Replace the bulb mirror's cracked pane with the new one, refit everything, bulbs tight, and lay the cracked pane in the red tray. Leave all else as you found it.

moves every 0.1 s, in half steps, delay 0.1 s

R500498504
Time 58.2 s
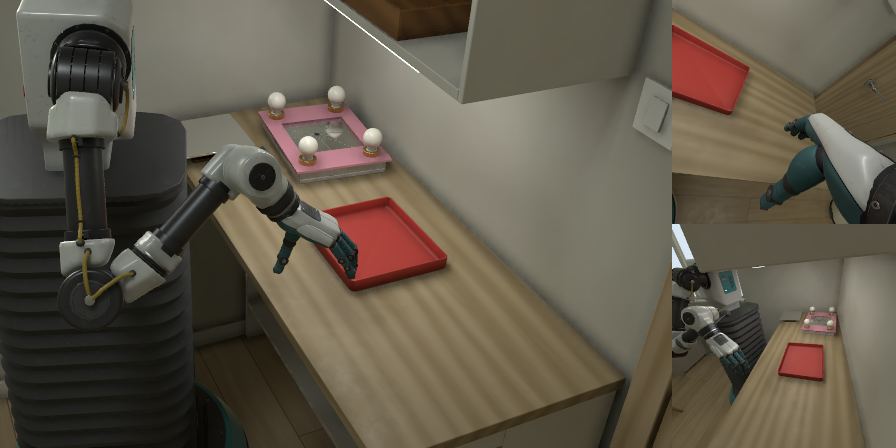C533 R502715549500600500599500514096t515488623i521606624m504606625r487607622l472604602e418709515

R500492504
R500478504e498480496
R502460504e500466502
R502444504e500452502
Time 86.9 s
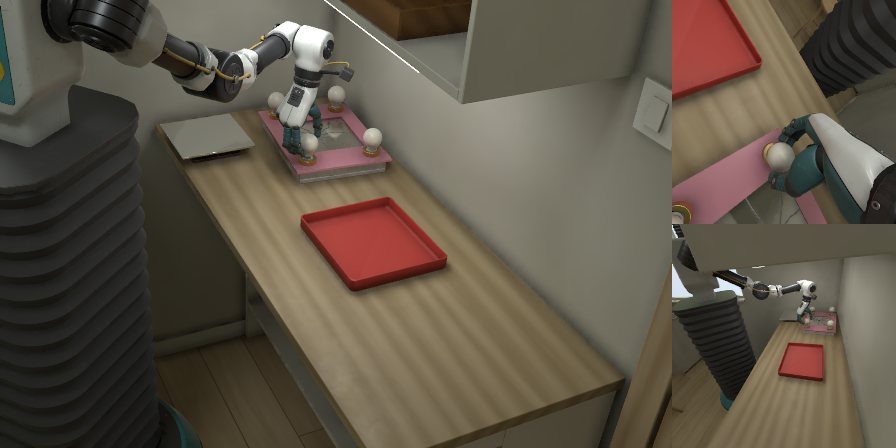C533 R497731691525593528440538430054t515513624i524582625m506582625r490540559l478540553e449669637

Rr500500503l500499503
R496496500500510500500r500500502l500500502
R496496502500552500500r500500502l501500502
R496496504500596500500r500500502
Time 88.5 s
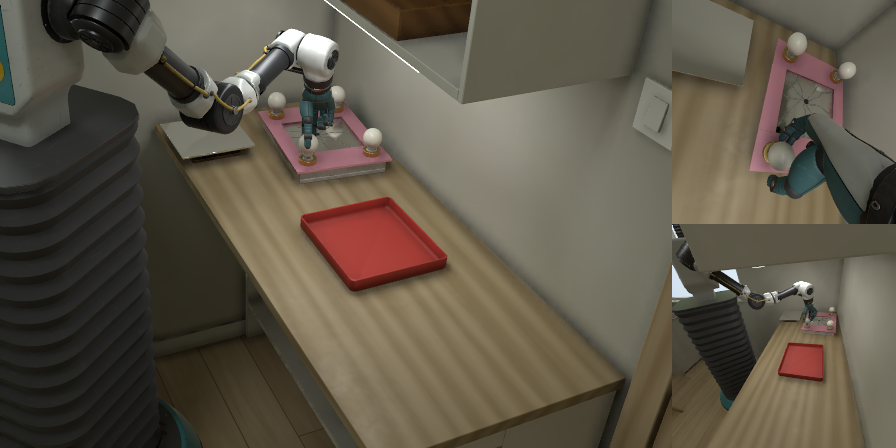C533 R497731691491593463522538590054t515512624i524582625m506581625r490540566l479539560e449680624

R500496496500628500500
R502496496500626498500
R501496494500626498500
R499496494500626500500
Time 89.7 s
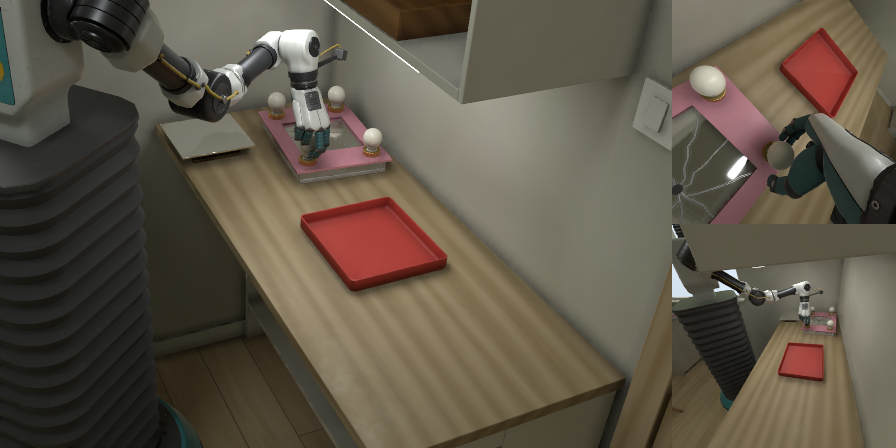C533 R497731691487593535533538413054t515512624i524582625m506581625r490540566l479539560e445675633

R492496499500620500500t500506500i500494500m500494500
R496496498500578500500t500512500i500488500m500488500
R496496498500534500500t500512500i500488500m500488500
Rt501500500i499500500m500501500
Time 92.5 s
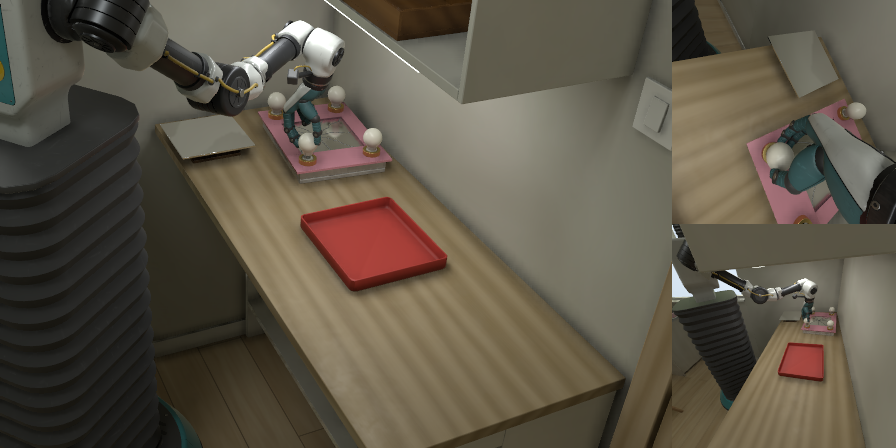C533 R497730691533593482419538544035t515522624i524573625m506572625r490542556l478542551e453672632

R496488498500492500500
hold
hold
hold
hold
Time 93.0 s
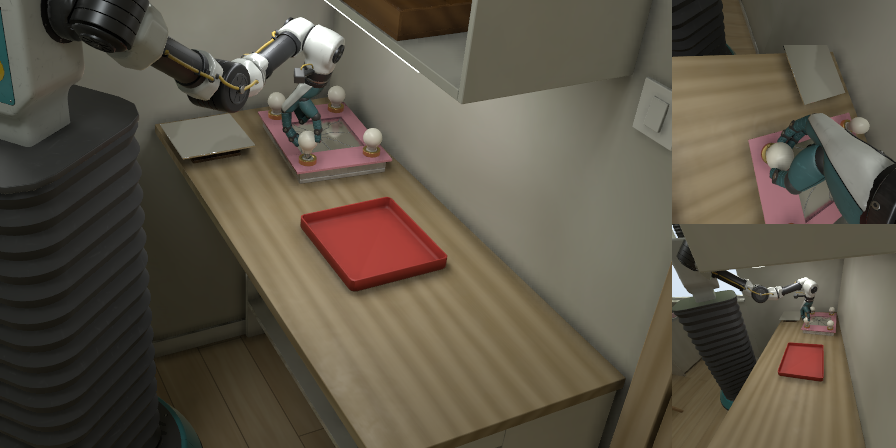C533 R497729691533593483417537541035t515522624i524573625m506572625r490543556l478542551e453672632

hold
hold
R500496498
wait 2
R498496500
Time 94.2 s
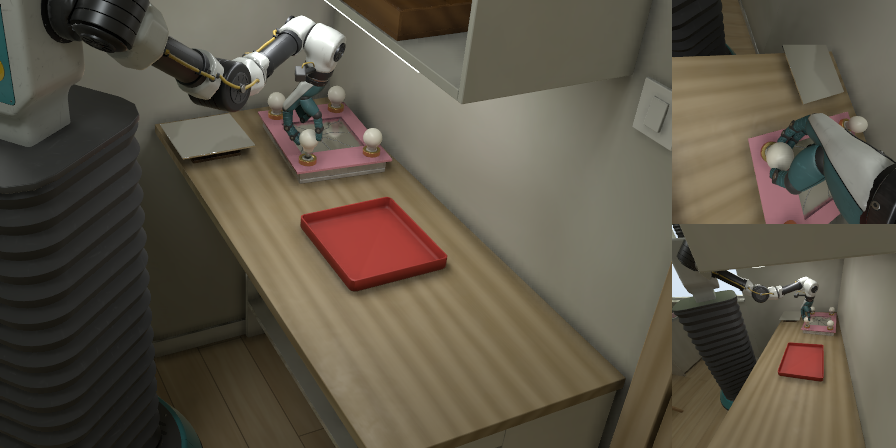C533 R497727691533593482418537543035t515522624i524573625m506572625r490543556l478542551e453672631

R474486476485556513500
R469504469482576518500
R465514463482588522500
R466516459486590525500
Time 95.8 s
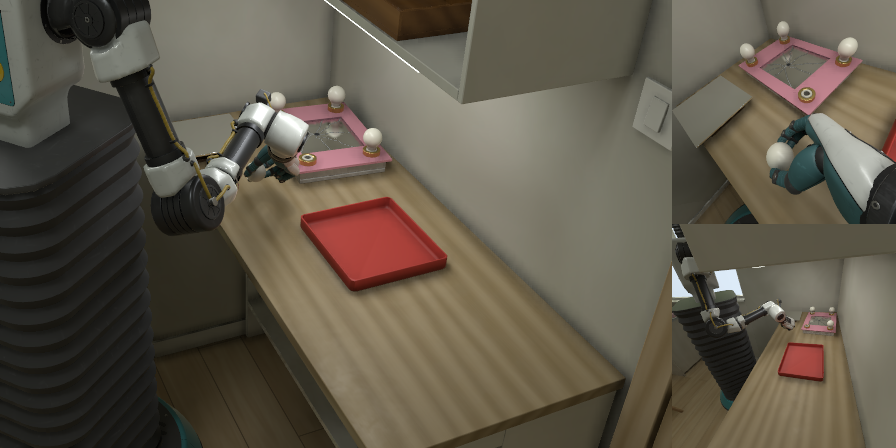C533 R468738661437571533567528569035t515522624i524573625m506572625r490543556l478542551e443695556

R497542492504512502500t501506499i499497499m499497499
R503536490t500499500i500501500m499501500
R505526490t500499500i500501500
R505520488
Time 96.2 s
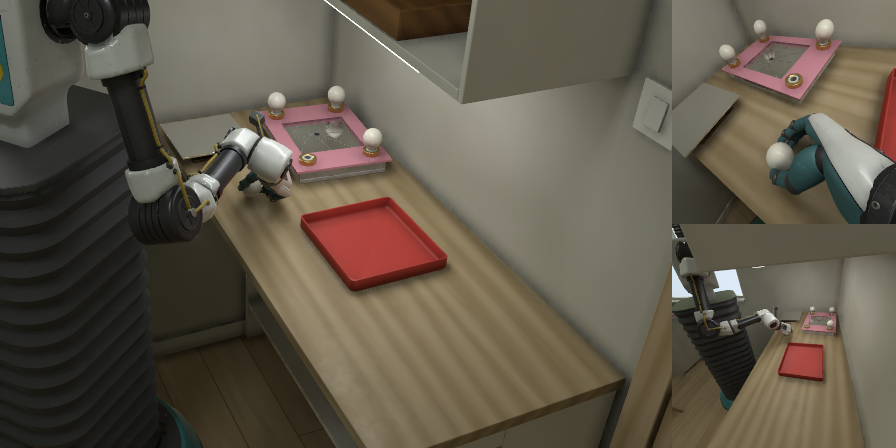C533 R468745659439569540572528563038t515520624i524574625m506573625r490543556l478542551e440696554

R503510494t500498500i500503500m500502500
R500502498t500493500i500506500m500506500r500500501l500500501
R500496502t500486500i500512500m500513500r500498503l501498503
Rt500489500i500509500m500510500r500497504l501497504
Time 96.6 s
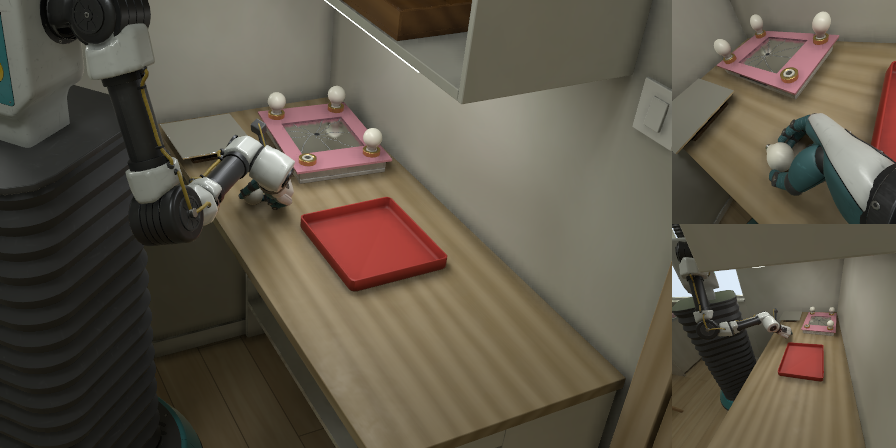C533 R469748658439569540572528564046t515516624i524578625m506577625r490543557l478542551e440695554

Rt500494500i500505500r500499505l501498505
Rr500499503
Rr500500502
Rr500500502l500500502
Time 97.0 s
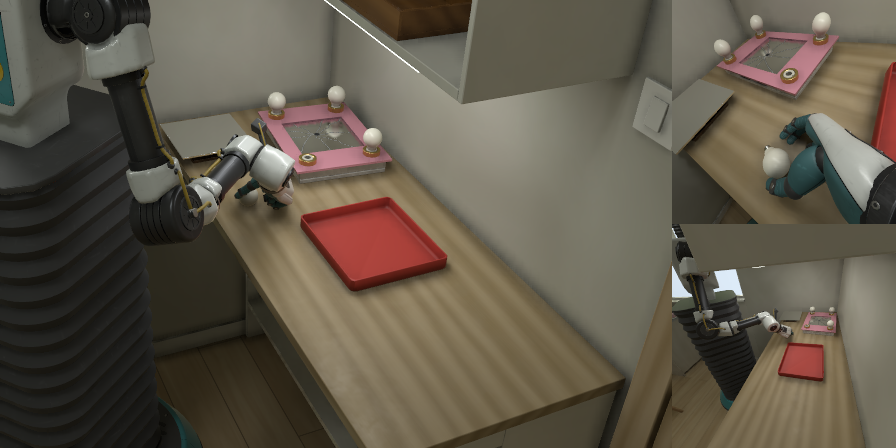C533 R469747658439569539572528563063t515508624i524586625m506585625r490541562l479539557e440695554

Rr500500502
Rm501500500r500500502l500500502
Rr500500502
R500498504r500500502l501500501
hold
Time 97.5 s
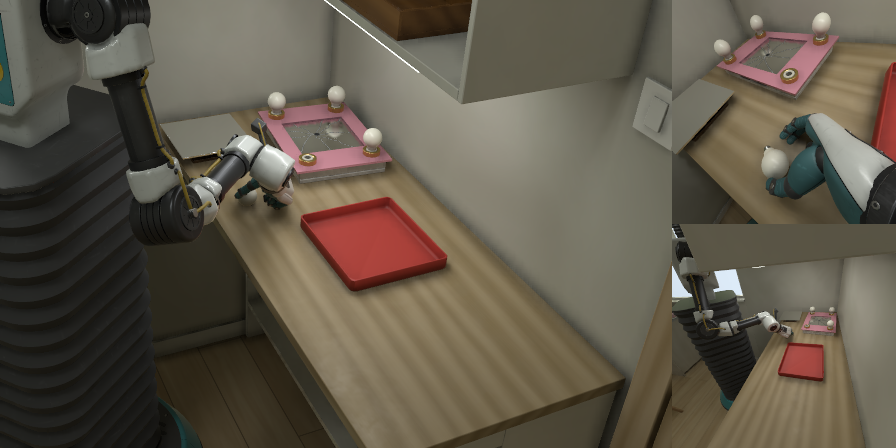C533 R469747658439569539572528564063t515508624i524586625m507585625r490541565l478539559e440695554

hold
R498498502
hold
hold
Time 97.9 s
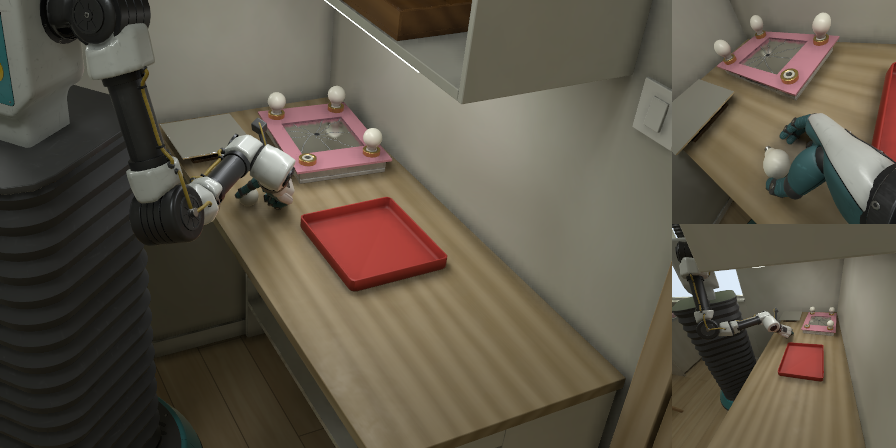C533 R469747658439569539572528563063t515508624i524586625m507585625r490541566l479539559e440696554

hold
hold
hold
hold
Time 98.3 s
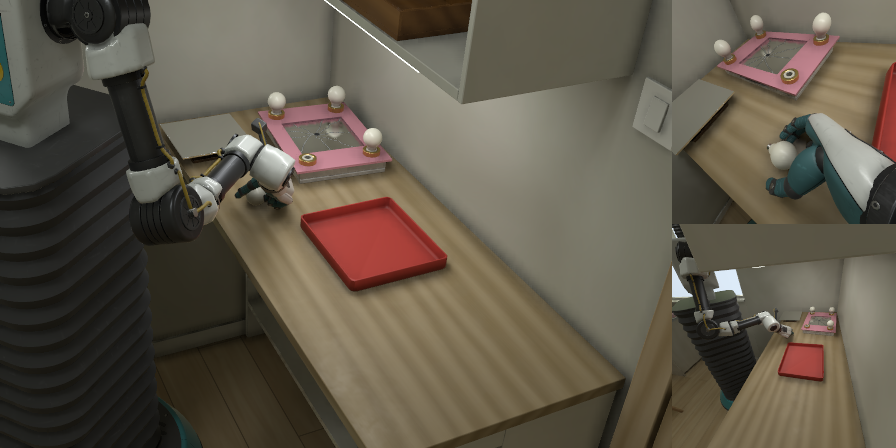C533 R469747658439569539572528563063t515508624i524586625m507585625r490541566l479539559e440696554

hold
hold
R504466504
R509434507498498500500
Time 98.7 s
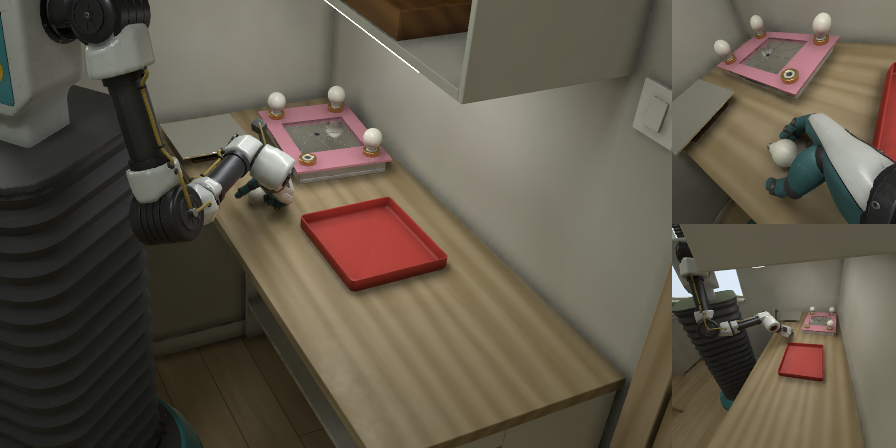C533 R469747658439569539572528563063t515508624i524586625m507585625r490541566l479539559e441695554

R518422518495488493500
R527436533491476483500t500502500i500499500m500499500
R539458556487454469500t500506500i500497500m500497500r500500499l500500499
R550476573484438456500t500501500i500499500m499500500r500500501l500500501
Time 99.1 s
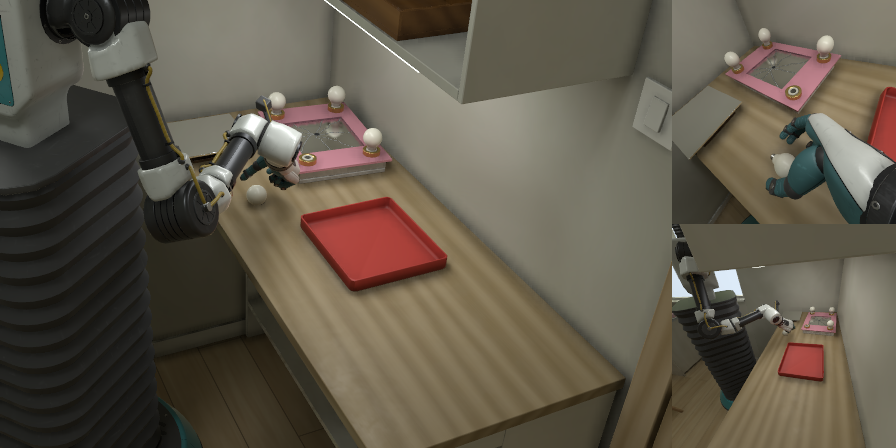C533 R473735662440574531567525570061t515509624i524585625m507585625r490541566l479539559e449694561

R555486583484428450500t500505500i500497500m500497500r500499500l500500499
R555490583491426447500t500501500i500499500m500499500r500500501l500500501
R555490579499424444500t500499500
R554490573505424444500t500501500i500499500m500499500
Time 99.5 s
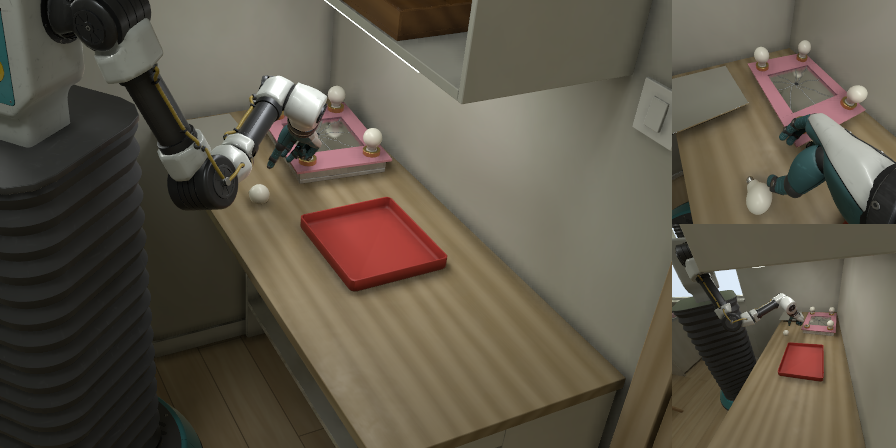C533 R485733677461592500534515593055t515513624i524583625m506583625r490540566l478539559e452694590

R552490571513424445500t500499500
R548490565519430449500
R532492541515452465500
R513494517
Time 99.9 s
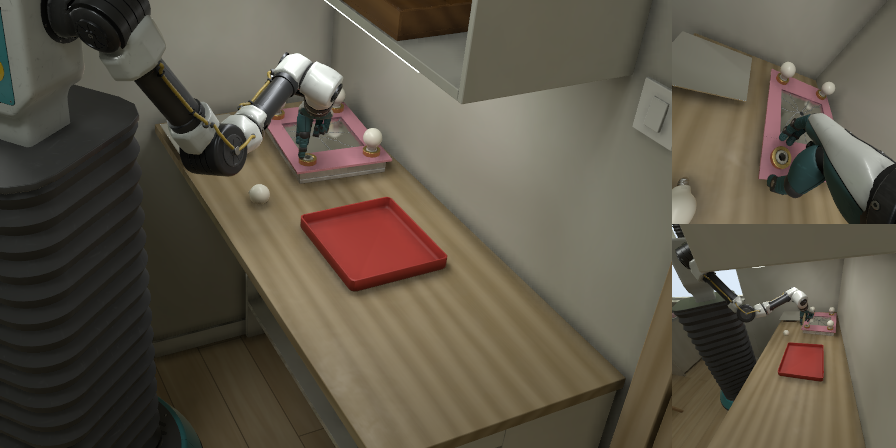C533 R496732690496600498489501599055t515512624i524582625m506582625r490540566l478539560e455688605

hold
hold
hold
hold
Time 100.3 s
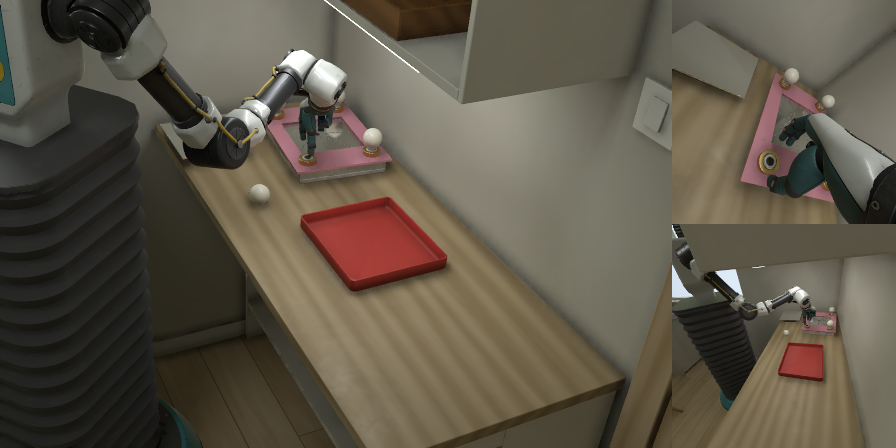C533 R497732691500600500485500599055t515512624i524582625m506582625r490540566l478539560e455688605

hold
R496498498
hold
hold
R498494498
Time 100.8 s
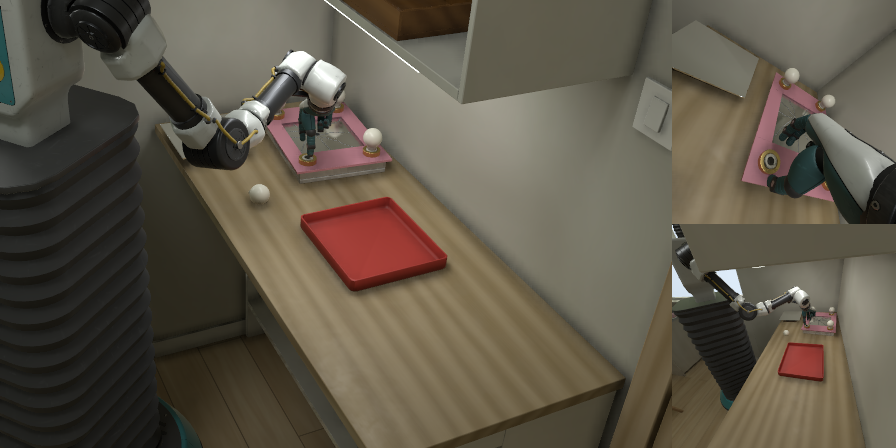C533 R497732691500600500485500599055t515512624i524582625m506582625r490540566l478539560e455688605

hold
hold
R496514498
R496530498
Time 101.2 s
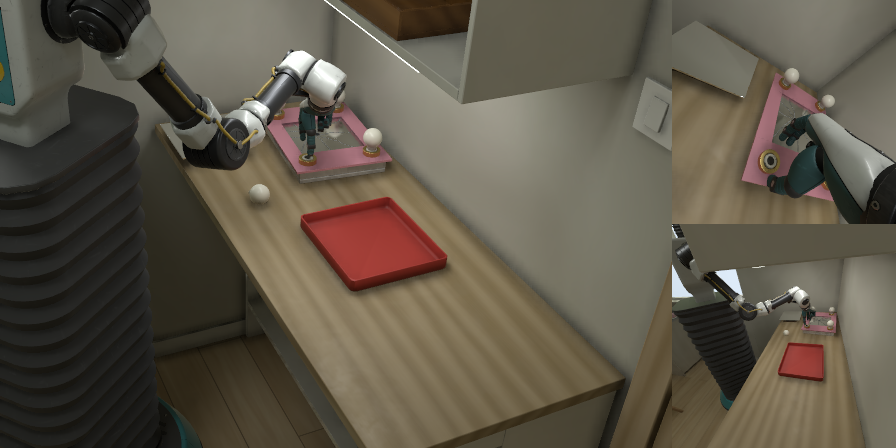C533 R497733691500600500485500599055t515512624i524582625m506582625r490540566l478539560e455688605

R496544498
R498538500
R498524498
hold
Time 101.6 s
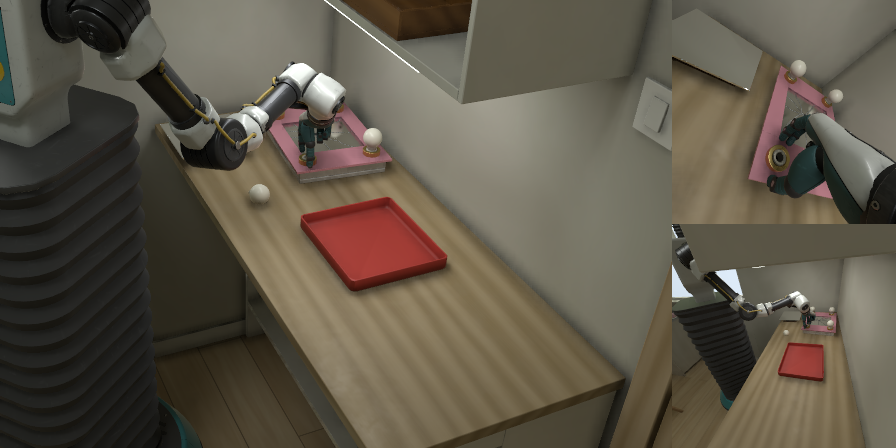C533 R497741691499600500485500599055t515512624i524582625m506582625r490540566l478539560e453689605

hold
Rt500506500i500494500m500494500
Rt500512500i500488500m500488500
Rt500512500i500488500m500488500
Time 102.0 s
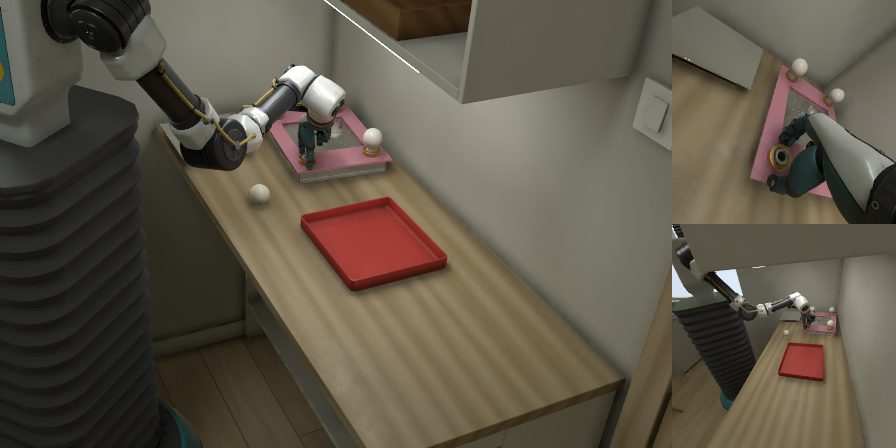C533 R497741690500600500485500599045t515516624i524576625m506577625r490540566l478539560e453689605

Rt500511500i500489500m500489500
Rt500499500i500499500m500499500
Rt501511498i499495499m500495498r500500498l501500498
Rt502523493i498490497m499490495r500500497l501500497
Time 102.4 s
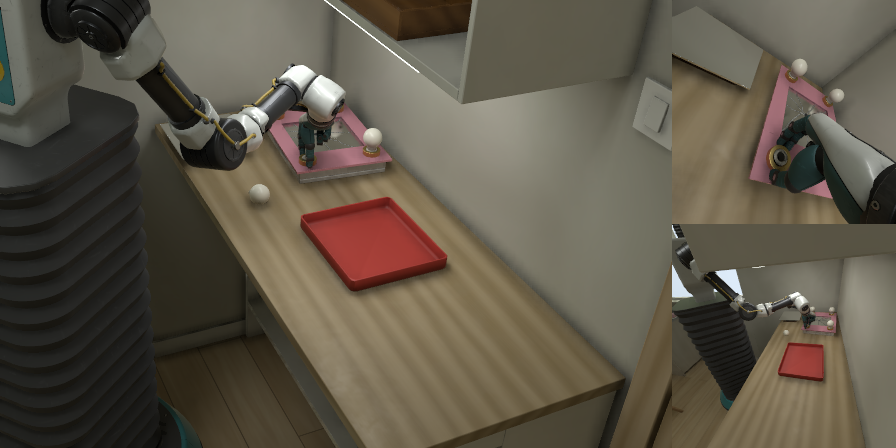C533 R497741691500600500485500599036t515520625i524571626m507572626r490540566l479539560e453689605

Rt503531490i498485496m499485494
Rr500500497l501500497
Rt503530490i498483495m500483494r500500497
Rl501500498
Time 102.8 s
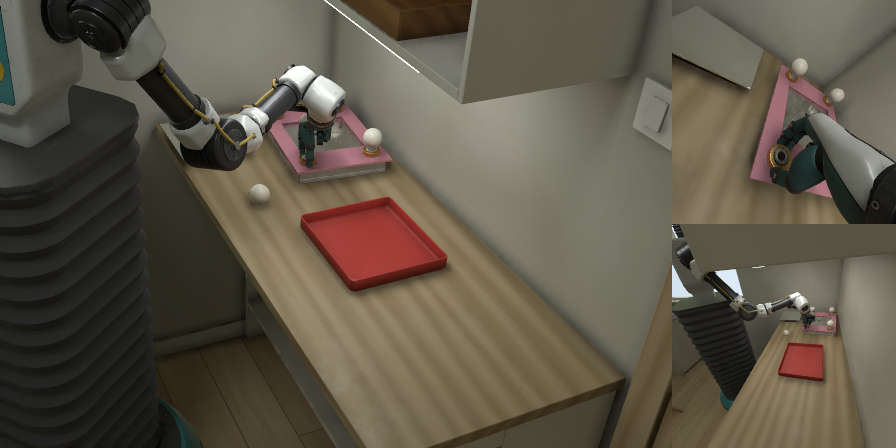C533 R497741690500600500485500599033t515523624i524571625m506572625r490540562l479539556e453689605

Rr500500497l500500498
hold
Rt502530490r500501497l500500498
R497496494
R499496486r500501498l500501498
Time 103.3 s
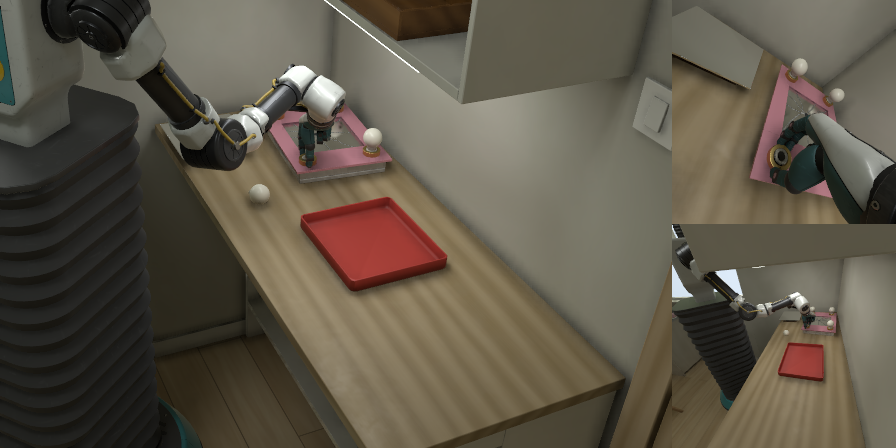C533 R497741690500600500485500599033t515523624i524571625m506571625r490541558l479539553e453689605

R500496474
R503498462
R505498450t503527491i498480495m500480493r499501499l500501499
R505498446
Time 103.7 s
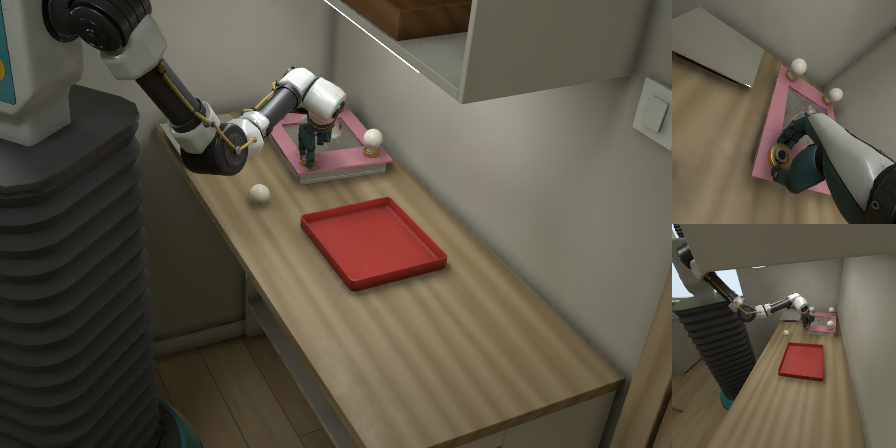C533 R498741686500600501485499599033t514525624i525573626m506574626r490541557l479540552e454690600

R505498448
R504498452r500501499l500501499
R506498454
R504498452
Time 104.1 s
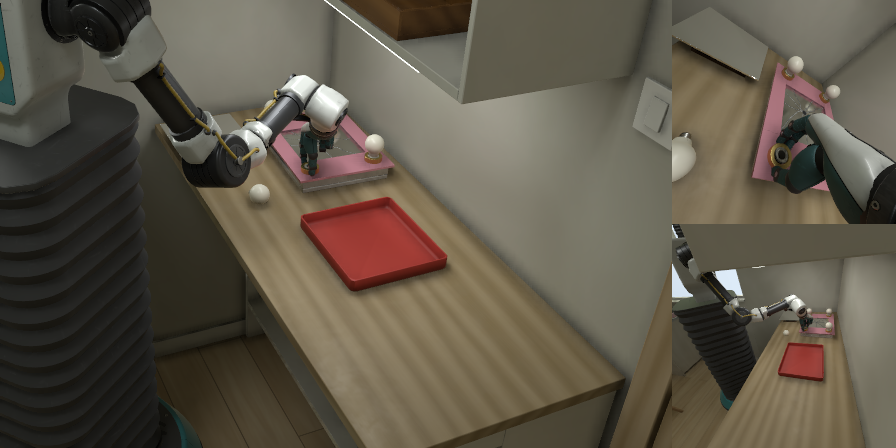C533 R499741678500600501485499599033t514525624i526572626m506574626r490542556l478542551e457691591

R506498452
R505498450
R504498454
R504498458t506526491i496480494r500501500
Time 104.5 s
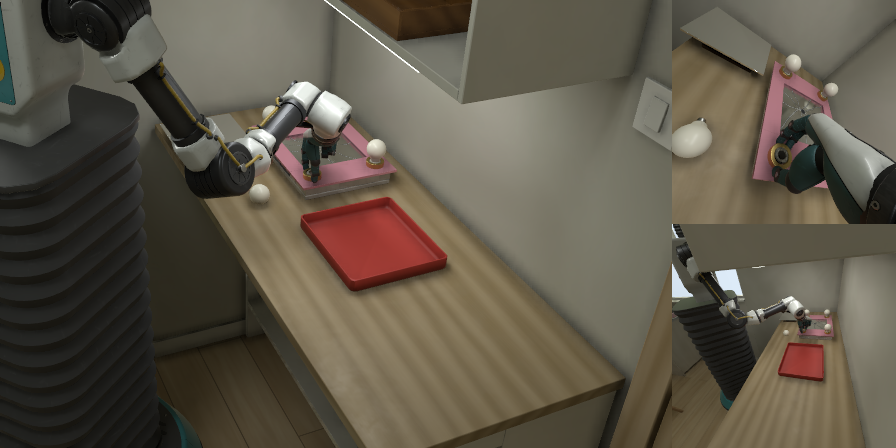C533 R500741671500600501485499599033t513525624i526572626m506574626r490543556l478542551e459691583

R503498470
hold
R499498492
hold
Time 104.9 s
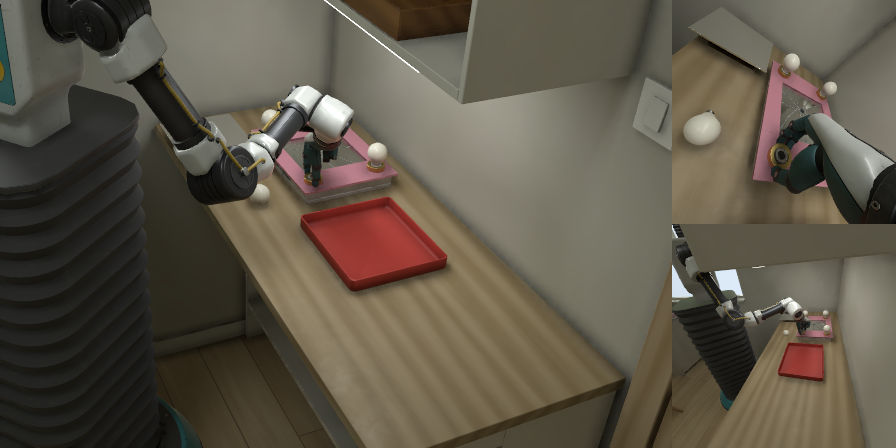C533 R501741668500600501485499599033t515525624i525572626m506573626r490543556l478542550e460691580

R496498496
hold
hold
hold
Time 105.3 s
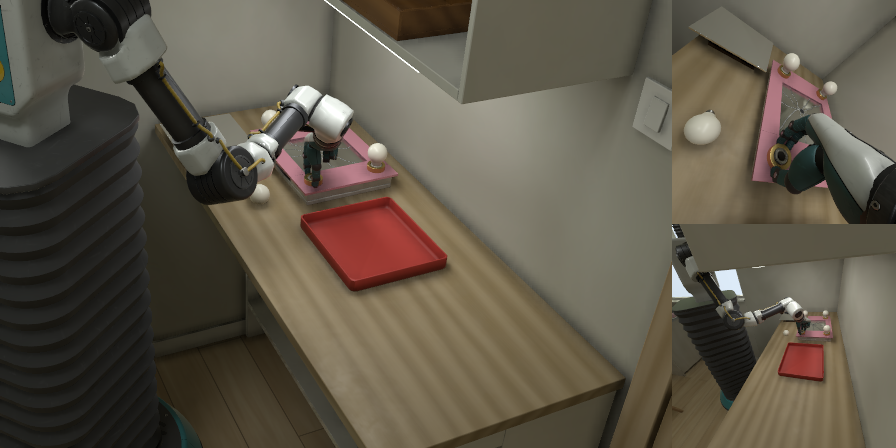C533 R501741668500600500485500599033t515524624i525571625m506572626r490543556l478542550e460691580

hold
hold
R496486496
R496474496t504525493i497483496m500485495
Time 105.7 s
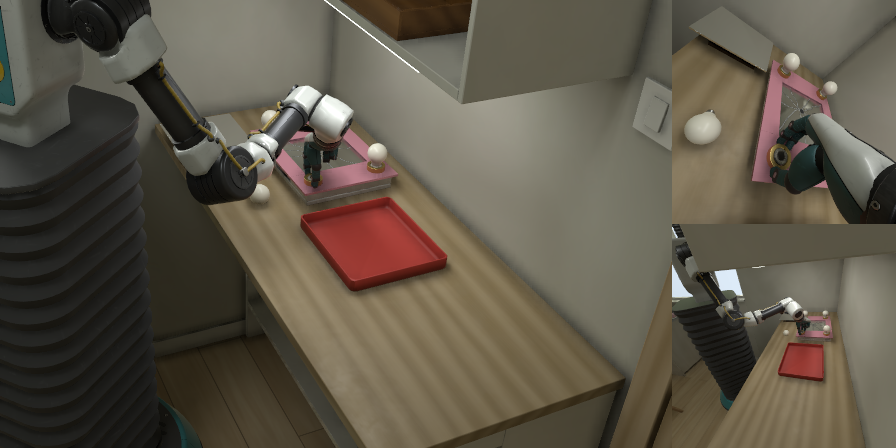C533 R501740668500600500485500599033t516523624i525571625m506572625r490543556l478542550e460691580

R498456498t503523494i497485496m500486495
R498450498t503521495m500487496
R498460498t502521495i497487497m500489496
R496480500t501520495i498489498m500490497
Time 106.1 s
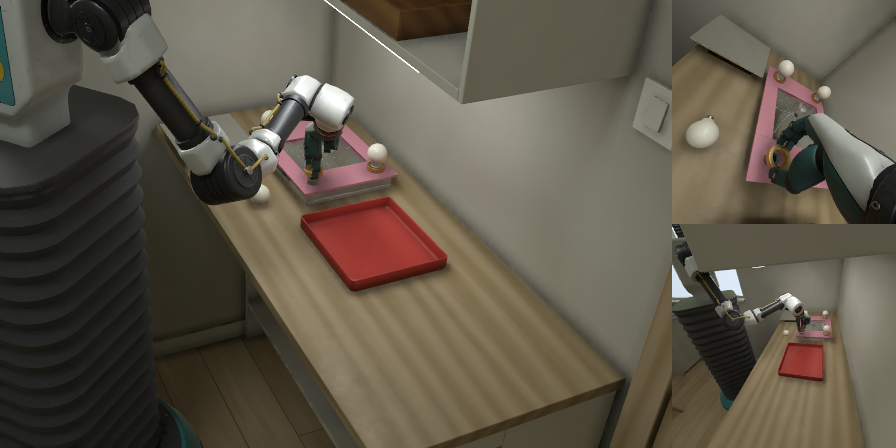C533 R501733667500600500485500599034t517521625i524570625m506570625r490543556l478542550e462689578

Rm500491497
Rt501520495
Rt501519495i498490497
Rm500492497
